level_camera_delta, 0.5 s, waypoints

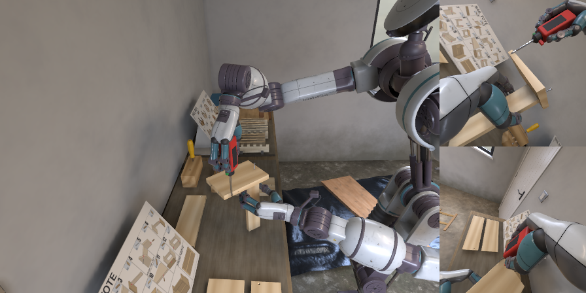R -13 466 723, 2 100 0, -51 1 -86, 35, tips 21 29 153, 29 84 154, 5 85 154. L 59 670 839, -46 -9 89, 89 5 46, 48, tips 22 -23 153, 30 -92 154, 6 -92 154. Base. Camera 1704, -5 49 87, 100 9 0

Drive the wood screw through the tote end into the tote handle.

R500499500500500500485t504538487i500472490m501484494 L500504499499500500485t497459488i499528492m500513496 B500500500
